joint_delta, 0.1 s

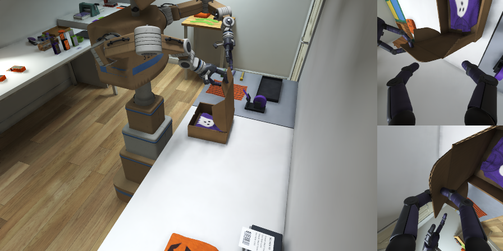R joints 117 19 -119 114 -32 -31 -16, 499 -30 332, 66 45 -60, -66 -3 -75, 0, tips 0 -9 146, 0 7 146. L joints 102 55 -100 107 -37 15 66, 472 161 338, 32 -71 -63, 7 68 -73, 90, tips 0 54 146, 0 -53 147. Torso joints 571. Base. Camera 734 -1075 947, -29 71 -64, 93 38 0

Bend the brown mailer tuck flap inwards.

R473499481549537366458500t500515492i500478488 L500500500500500500500501t500500500i500500500 B500500500
